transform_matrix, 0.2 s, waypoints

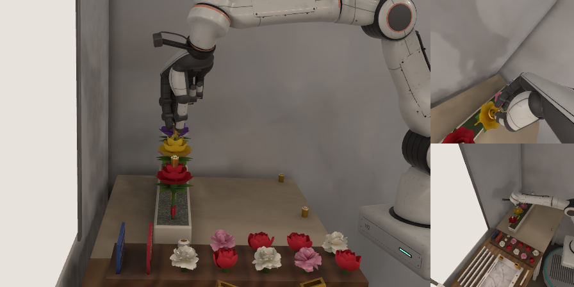R 675 -161 260, -1 0 -100, 11 -99 0, 9, tips 21 50 176, 34 79 178, 9 82 178, -14 59 86, -31 57 78. Base. Camera 1030 1157 553, -32 -92 -24, -95 31 5
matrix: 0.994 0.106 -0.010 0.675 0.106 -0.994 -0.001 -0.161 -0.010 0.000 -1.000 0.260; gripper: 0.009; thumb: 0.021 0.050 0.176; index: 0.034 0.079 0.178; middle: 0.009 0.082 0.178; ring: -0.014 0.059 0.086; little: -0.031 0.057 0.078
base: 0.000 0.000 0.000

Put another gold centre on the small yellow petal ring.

matrix: 0.994 0.106 -0.004 0.675 0.106 -0.994 -0.004 -0.162 -0.004 0.003 -1.000 0.260; gripper: 0.000; thumb: 0.021 0.053 0.176; index: 0.033 0.078 0.178; middle: 0.009 0.080 0.177; little: -0.030 0.057 0.078
